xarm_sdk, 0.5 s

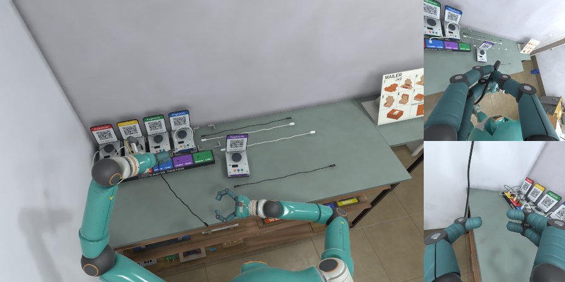R 448 67 221, 40 88 -25, 89 -31 34, 38, tips 0 -28 129, 12 27 130, -12 27 130. L 483 222 594, 49 -63 -61, -25 -77 59, 0, tips 0 4 145, 12 -9 147, -12 -1 145. Base. Camera -66 187 1388, 58 -12 -80, -22 -98 -1
right.set_servo_cartesian([447.8, 66.6, 220.9, 127.2, -65.1, 120.9])
right.set_gripper_position(257)
right.move_thumb(0.0, -28.2, 129.2)
right.move_index(11.5, 26.7, 130.3)
right.move_middle(-11.5, 27.3, 130.4)
left.set_servo_cartesian([483.2, 222.5, 594.3, 135.9, -32.0, 9.1])
left.set_gripper_position(0)
left.move_thumb(0.0, 4.0, 144.6)
left.move_index(11.5, -8.8, 146.6)
left.move_middle(-11.5, -0.6, 145.0)
base.move(0.0, 0.0, 0.0)

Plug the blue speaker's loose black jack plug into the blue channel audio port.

right.set_servo_cartesian([430.6, 144.5, 242.4, 126.5, -85.7, 123.0])
right.set_gripper_position(259)
right.move_thumb(0.0, -27.9, 129.3)
right.move_index(11.5, 27.4, 130.2)
right.move_middle(-11.5, 27.4, 130.3)
left.set_servo_cartesian([479.3, 255.2, 712.7, 128.5, -39.0, 15.1])
left.set_gripper_position(1)
left.move_thumb(0.0, -14.6, 133.8)
left.move_index(11.5, 8.1, 138.6)
left.move_middle(-11.5, 11.2, 139.0)
